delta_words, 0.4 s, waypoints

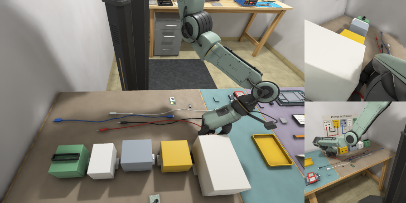R 252 540 255, -1 97 -23, -100 0 4, 0, tips 21 43 128, 25 66 131, 8 54 76, -14 51 67. Base. Camera 564, 2 76 65, 100 -3 0

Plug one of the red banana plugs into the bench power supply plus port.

R right 2 up 1 near 11 tipaway 0 open 1t505520489i504481487m500500500r500500500 B500500500
